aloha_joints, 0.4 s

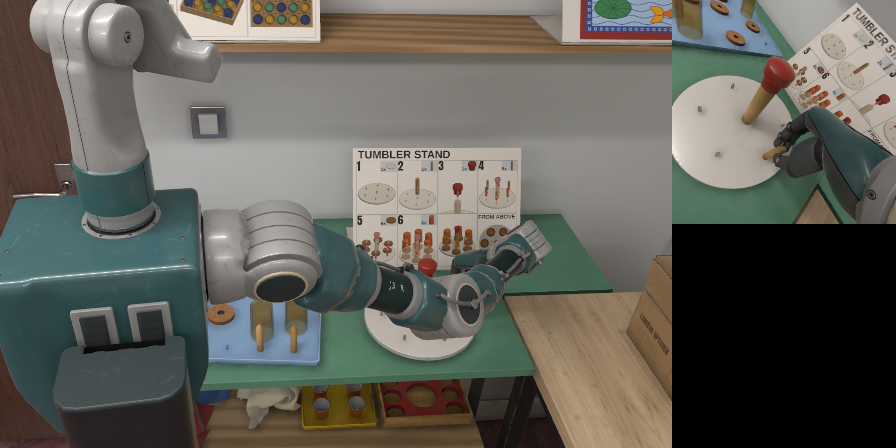R joints 17 50 23 40 72 -78 -79, 429 -615 978, -1 5 -100, 90 43 1, 7, tips 15 33 124, 24 55 126, 7 55 126, -10 43 56, -22 42 51. Torso joints 917. Base. Camera -535 -111 1867, 81 -18 -56, -19 -98 4
[0.305, 0.881, 0.396, 0.704, 1.259, -1.359, -1.384, 0.07, 0.015, 0.033, 0.124, 0.024, 0.055, 0.126, 0.007, 0.055, 0.126, -0.010, 0.043, 0.056, -0.022, 0.042, 0.051, 0.917, 0.000, 0.000, 0.000]

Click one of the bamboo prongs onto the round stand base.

[0.417, 0.913, 0.310, 0.762, 1.255, -1.507, -1.389, 0.19, 0.015, 0.027, 0.124, 0.023, 0.065, 0.126, 0.007, 0.064, 0.125, -0.010, 0.042, 0.058, -0.021, 0.041, 0.051, 0.918, 0.000, 0.000, 0.000]
